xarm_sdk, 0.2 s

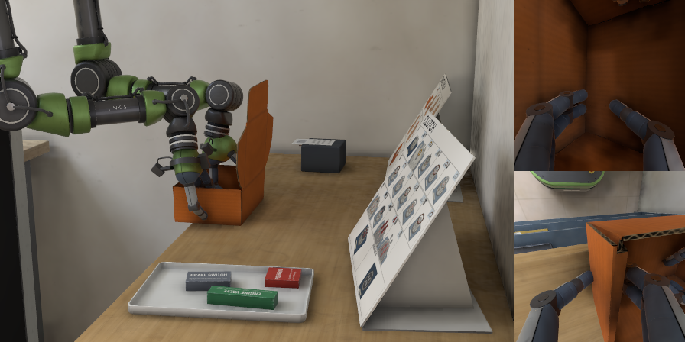R 448 -26 910, 21 28 -94, -5 96 28, 20, tips 0 -15 143, 12 22 147, -12 21 146. L 486 126 909, 47 -27 -84, -86 6 -50, 31, tips 0 23 144, 12 -25 147, -12 -26 147. Base. Camera 904 -1537 1367, -21 95 -23, 98 22 -1
right.set_servo_cartesian([447.7, -26.3, 909.5, 163.4, 12.4, 179.6])
right.set_gripper_position(135)
right.move_thumb(0.0, -15.4, 142.9)
right.move_index(11.5, 22.3, 146.9)
right.move_middle(-11.5, 21.0, 146.4)
left.set_servo_cartesian([485.8, 126.1, 909.5, -149.1, -11.6, -100.9])
left.set_gripper_position(212)
left.move_thumb(0.0, 23.1, 144.3)
left.move_index(11.5, -25.1, 146.9)
left.move_middle(-11.5, -25.8, 147.1)
base.move(0.0, 0.0, 0.0)

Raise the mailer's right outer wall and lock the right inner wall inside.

right.set_servo_cartesian([446.8, -29.4, 913.6, 154.6, 12.2, 178.2])
right.set_gripper_position(0)
right.move_thumb(0.0, -4.8, 139.0)
right.move_index(11.5, 3.3, 139.9)
right.move_middle(-11.5, 6.9, 142.3)
left.set_servo_cartesian([485.7, 126.6, 900.9, -149.1, -11.6, -100.9])
left.set_gripper_position(309)
left.move_thumb(0.0, 38.3, 147.3)
left.move_middle(-11.5, -25.5, 147.4)
base.move(0.1, 0.1, 0.0)
